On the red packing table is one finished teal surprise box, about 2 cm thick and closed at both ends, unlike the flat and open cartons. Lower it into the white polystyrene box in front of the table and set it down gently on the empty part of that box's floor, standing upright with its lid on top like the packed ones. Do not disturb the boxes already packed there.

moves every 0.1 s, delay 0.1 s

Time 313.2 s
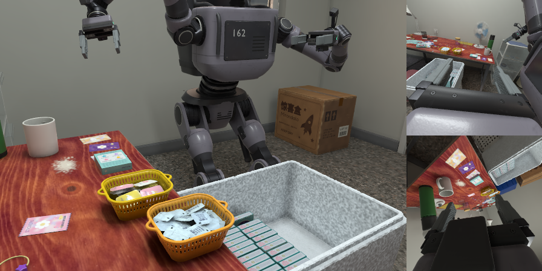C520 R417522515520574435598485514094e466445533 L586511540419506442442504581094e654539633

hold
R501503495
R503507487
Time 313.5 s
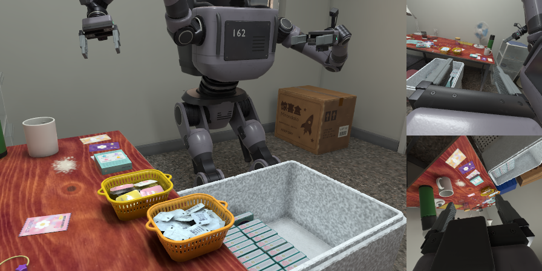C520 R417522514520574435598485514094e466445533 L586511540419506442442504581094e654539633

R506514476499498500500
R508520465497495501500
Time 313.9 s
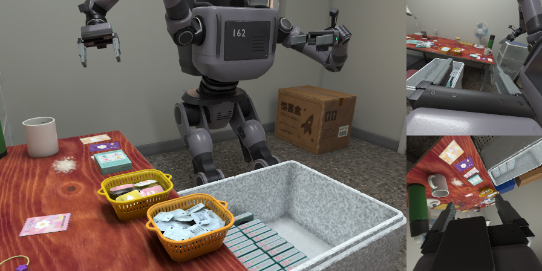C520 R420529503523572434597486519094e466447530 L586511540419506442442504581094e654539633

R512534450493491502500e484515488
R512536450493490502500
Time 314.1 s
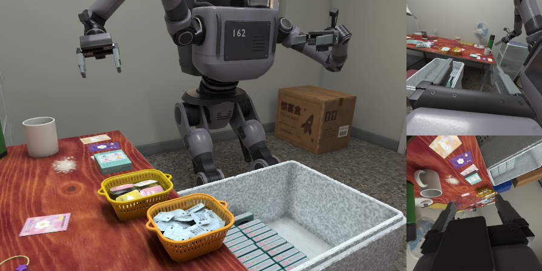C520 R422536492526569433596489525094e464451526 L586511540419506442442504581094e654539633

R512538452493490503500
R511539454493491503500
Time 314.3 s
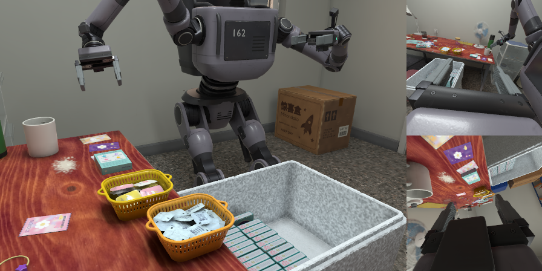C520 R425546479531565431593492535094e458457522 L586511540419506442442504581094e654539633

R511540456493491502500
R510540458493491502500
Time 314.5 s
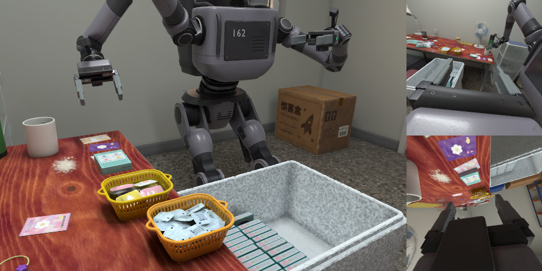C520 R428555470535562430591496542094e454464518 L586511540419506442442504581094e654539633

R509536465494493502500e479532490
R506529473496496501500
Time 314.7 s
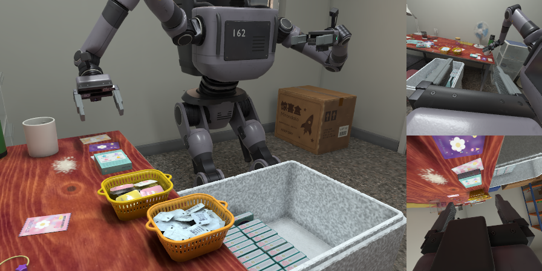C520 R430561463538560430589498546094e451468516 L586511540419506442442504581094e654539633

R504520482
R502513490
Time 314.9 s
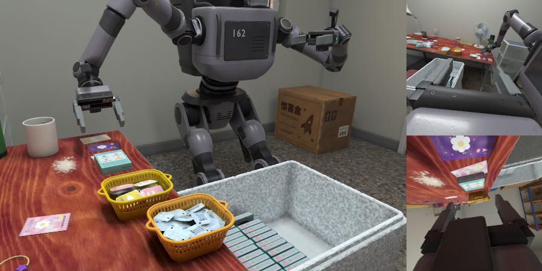C520 R431568457539559429588499548094e447476514 L586511540419506442442504581094e654539633

R501506496500500501500
hold
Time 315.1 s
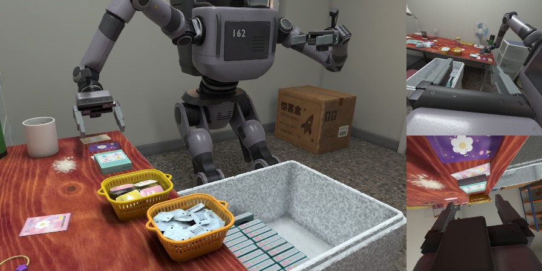C520 R431569456539559429588500548094e447477514 L586511540419506442442504581094e654539633

hold
hold
hold
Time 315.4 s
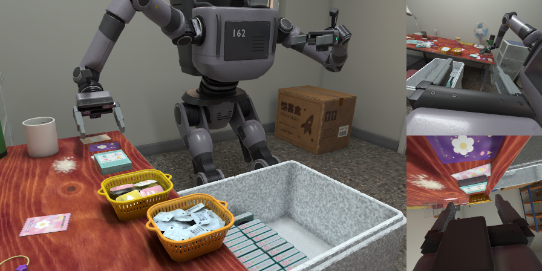C520 R431569456539559429588500548094e447477514 L586511540419506442442504581094e654539633

R503505495
R507510490
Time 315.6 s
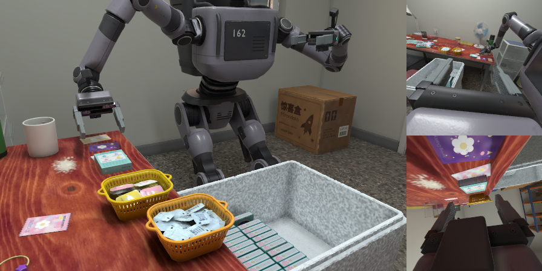C520 R432570456539559429588500548094e447478514 L586511540419506442442504581094e654539633

R509515487
R510517485
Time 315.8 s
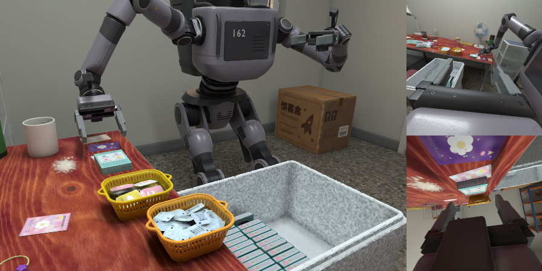C520 R434573453539559429588500548094e447480513 L586511540419506442442504581094e654539633

R510519484
R509518485
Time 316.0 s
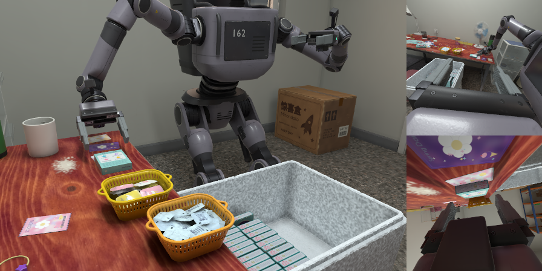C520 R436577449539559429588500548094e447484511 L586511540419506442442504581094e654539633

R507515488e507516492
R505511492e508513493
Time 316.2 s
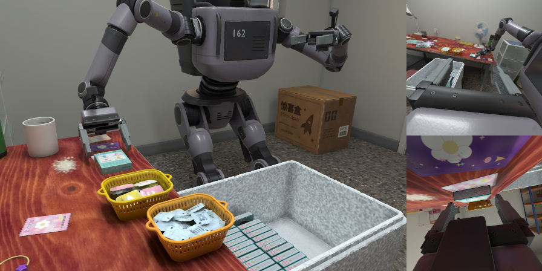C520 R437580446539559429588500548094e448488510 L586510540419506442442504581094e654539633

R503506496e505507496
hold
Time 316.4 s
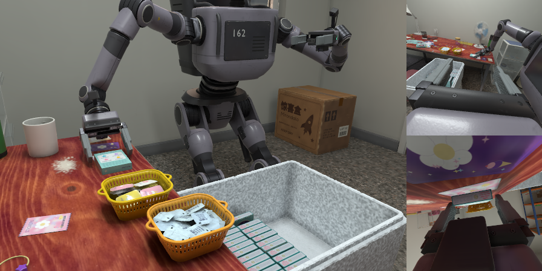C520 R438582445539559429588500548094e449489509 L586511540419506442442504581094e654539633

hold
R500500500500500500494
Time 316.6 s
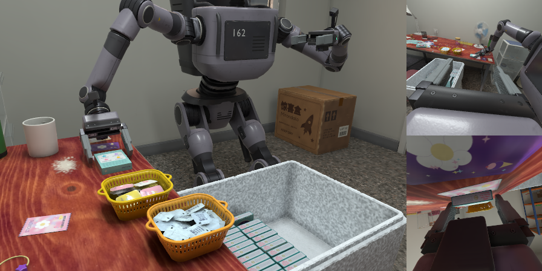C520 R438582445539559429588500548094e449489509 L586511540419506442442504581094e654539633

hold
hold
hold
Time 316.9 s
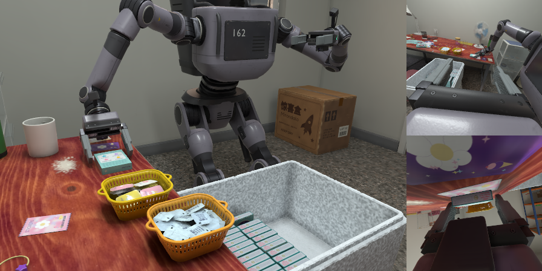C520 R438582445539559429588500548093e449489509 L586511540419506442442504581094e654539633

R500500501500500500494
hold
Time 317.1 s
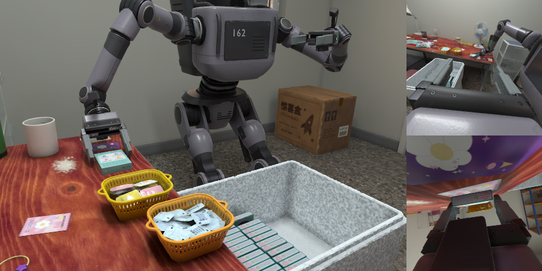C520 R438582445539559429588500548082e449489509 L586511540419506442442504581094e654539633

R500500500500500500494
hold
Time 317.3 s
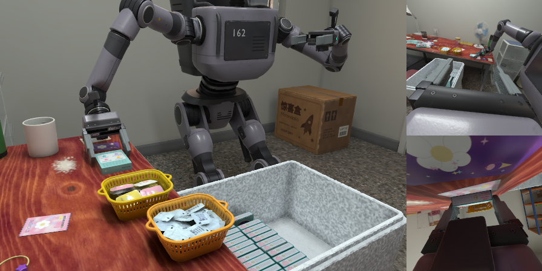C520 R438582446539559429588500548076e449489509 L586511540419506442442504581094e654539633

R500500500500500500494
hold
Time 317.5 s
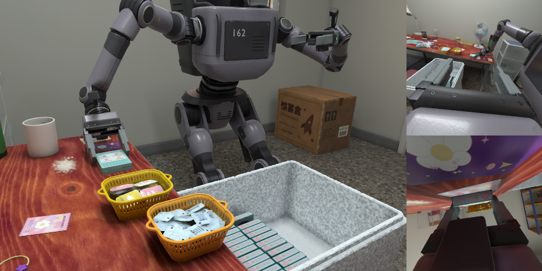C520 R438582445539559429588500548074e449489509 L586511540419506442442504581094e654539633

R500499500
R500494500500500500494e508498497
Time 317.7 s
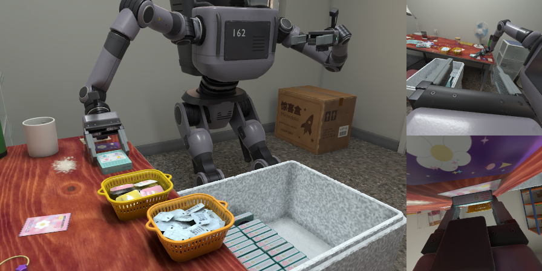C520 R438582446539559429588500548074e449489509 L586511540419506442442504581094e654539633

R501486500e514493496
R505478499e516485498
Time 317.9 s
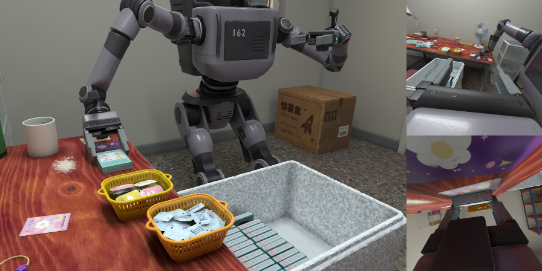C520 R438581446539559429588500548073e451489508 L586511540419506442442504581094e654539633

R509473499
R514472499
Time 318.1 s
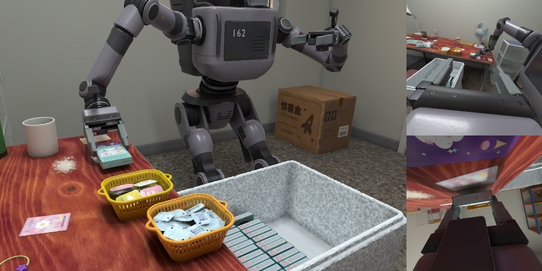C520 R439575445539559429588500548073e456483508 L586511540419506442442504581094e654539633

R516475498
R515481498
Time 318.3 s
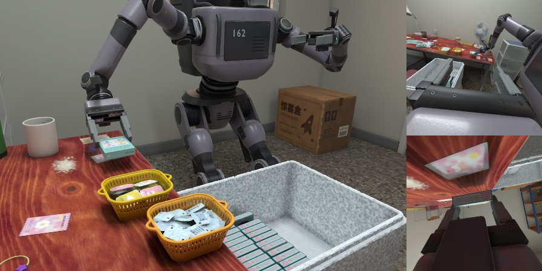C520 R443569445539559429588500548073e459478509 L586511540419506442442504581094e654539633

R511488499
R506494499
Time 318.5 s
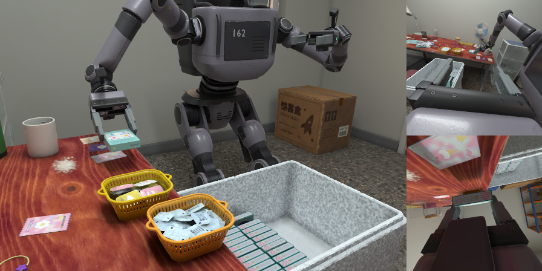C520 R446565445539559429588500548073e462475509 L586511540419506442442504581094e654539633

R502498499
hold
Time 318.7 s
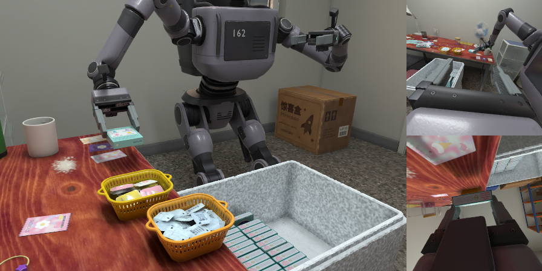C520 R446564445539559429588500548073e462475509 L586511540419506442442504581094e654539633

hold
R508498499500499500500
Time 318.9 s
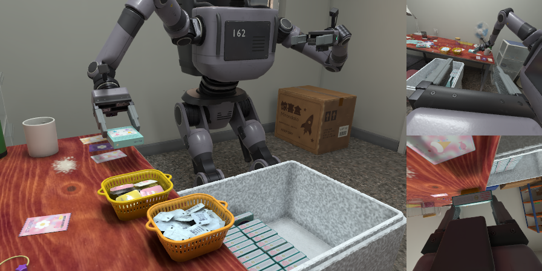C520 R447564445539559429588500548073e462475509 L586511540419506442442504581094e654539633

R518495498499498502500
R531493497498495507500
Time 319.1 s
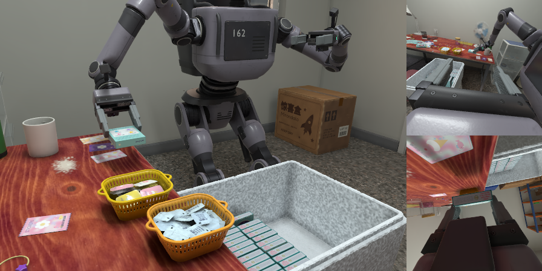C520 R449564444540559429587500549073e463475509 L586511540419506442442504581094e654539633

R540492497496490513500
R543494496495486518500e551496499
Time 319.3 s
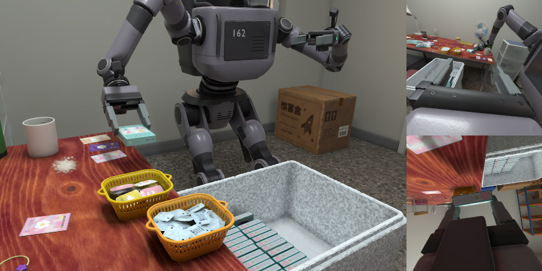C520 R459562443539560430583511555073e472471510 L586511540419506442442504581094e654539633

R542496496494483521500e567508498
R541499497495480523500e572517501
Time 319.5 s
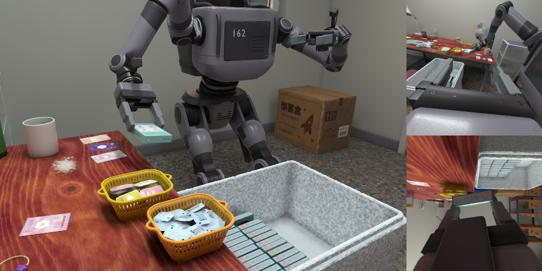C520 R468561442538563432573525564073e486472509 L586511540419506442442504581094e654539633

R541499497495479523500e562515508
R540500497496480522500e548509512
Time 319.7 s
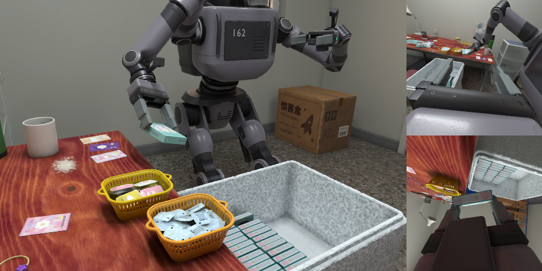C520 R474560442537567435560536571073e494474510 L586511540419506442442504581094e654539633

R540500497497479522500
R539500497497478522500
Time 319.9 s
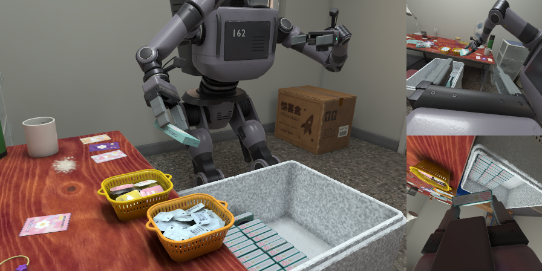C520 R483560441535571439542547578073e505476512 L586510540419506442442504581094e654539633

R539501497497478522500
R540501497497477520500
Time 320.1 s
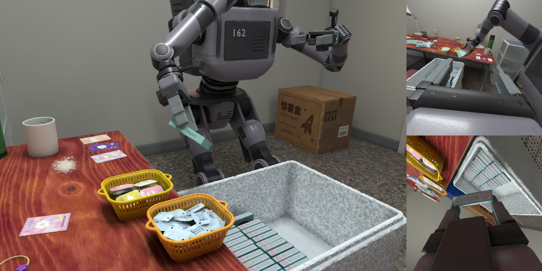C520 R494561440532576444514555582073e516479517 L586511540419506442442504581094e654539633

R540501496497476519500
R540502496496476519500e521509513
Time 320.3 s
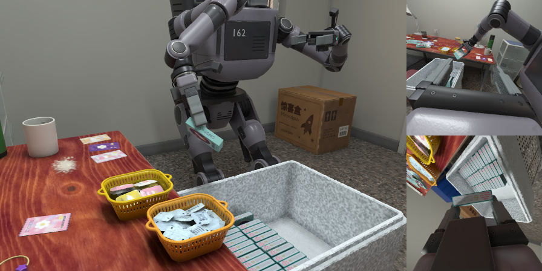C520 R502561440531580448491557582073e522482520 L586511540419506442442504581094e654539633

R541502496495476518500e517506512
R541502497495475517500e515507511
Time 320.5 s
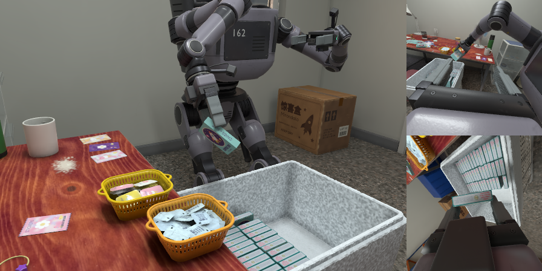C520 R511561439529582450469557576073e526483523 L586511540419506442442504581094e654539633

R541502496494474516500e514509510
R542502496493474515500e509503508
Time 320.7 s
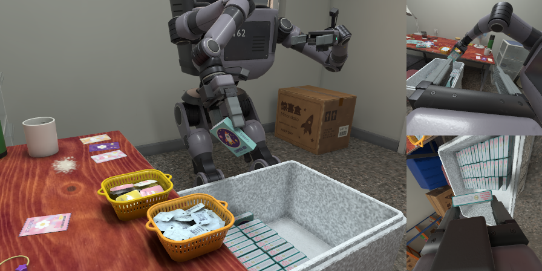C520 R520562438528583452448555565073e529485525 L586511540419506442442504581094e654539633

R542502496492474514500e502495504
R542502495490474514500e499494501
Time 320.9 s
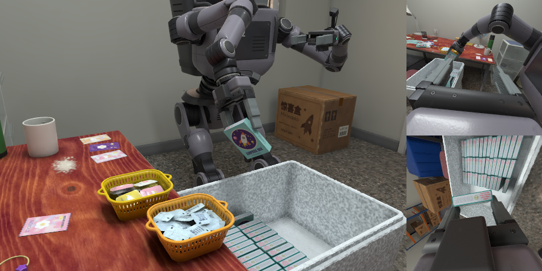C520 R529562437528584453431551550073e530484526 L586511540419506442442504581094e654539633

R542502494489474514500e499498499
R542504495489475514500e501503500
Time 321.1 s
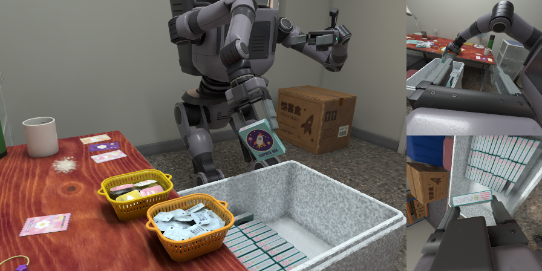C520 R539563436528583452417547531073e530484526 L586511540419506442442504581094e654539633

R542504495489475513500e501506499
R542506495489474513500e502511498
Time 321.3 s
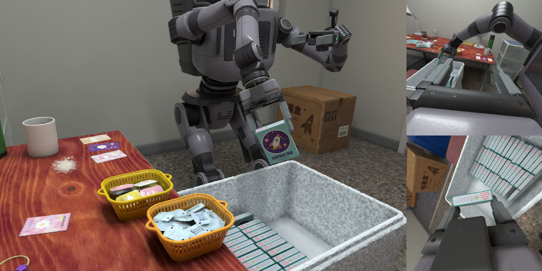C520 R545564435529582450410541517073e530484527 L586511540419506442442504581094e654539633

R541508495489475514500e504517498
R540513496489475514500e504523497
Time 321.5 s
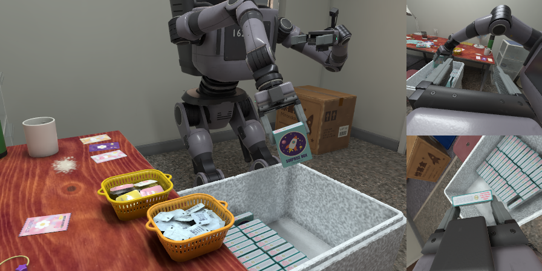C520 R556565433530581449405529491073e531489526 L586510540419506442442504581094e654539633

R538517496490475514500
R532525495491477514500
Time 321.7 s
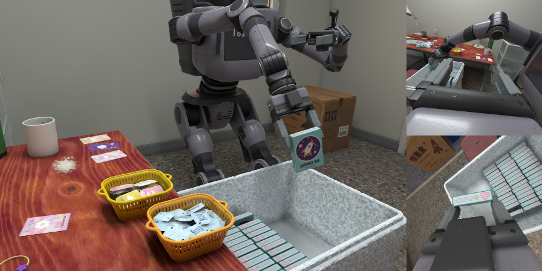C520 R565569433531580449406518471073e532495525 L586511540419506442442504581094e654539633

R528533497493479513500
R518534498495485509500
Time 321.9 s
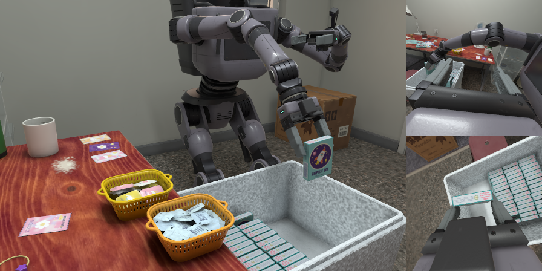C520 R571576432531581449411506455073e531505523 L586511540419506442442504581094e654539633

R509530499497492505500
R503521499498497502500
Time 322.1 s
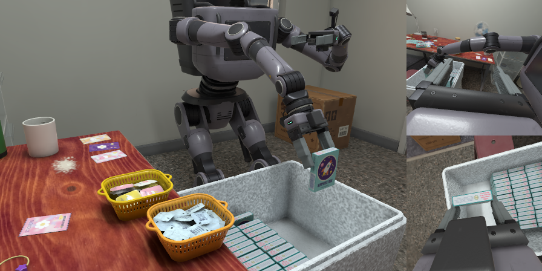C520 R573583432530581450414501449073e528513521 L586511540419506442442504581094e654539633

R501513500
R500505500
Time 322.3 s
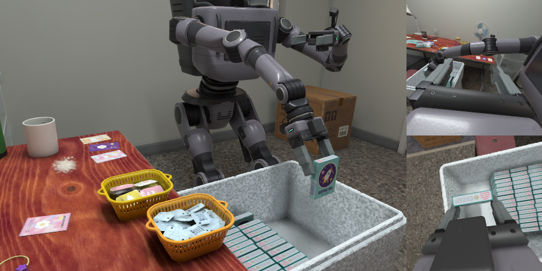C520 R573586432530581449414500448073e527516521 L586511540419506442442504581094e654539633

R500501500501500500500
hold
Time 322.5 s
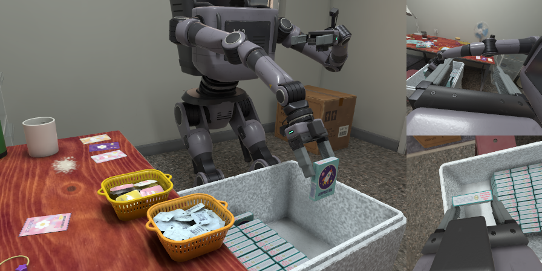C520 R574586432530581450414500448073e526517521 L586511540419506442442504581094e654539633

hold
R499500499
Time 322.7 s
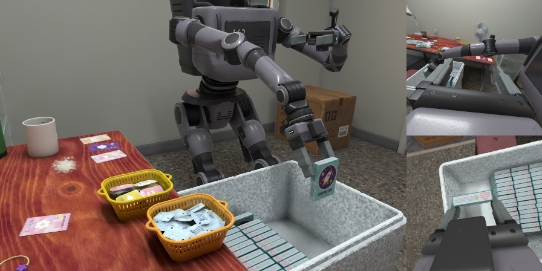C520 R574586432530581450414500448073e526517520 L586511540419506442442504581094e654539633

hold
hold
